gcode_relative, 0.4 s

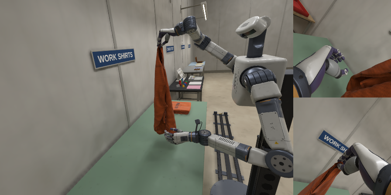R 599 69 822, 63 -11 -77, 75 -14 64, 0, tips 15 31 123, 21 45 124, 3 43 124, -12 47 121, -28 88 110. L 511 254 278, 83 -55 -10, -55 -83 0, 33, tips 15 -21 125, 21 -69 126, 4 -70 125, -12 -70 122, -28 -72 110. Base. Camera 285 987 795, 42 -85 -33, -91 -40 -11

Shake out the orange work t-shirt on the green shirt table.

T2 G91 G1 X11.6 Y-27.6 Z0.3 A-0.5 B-0.7 C1.6 S30.1
T2 M100 (thumb) 0.1 -1.0 1.0
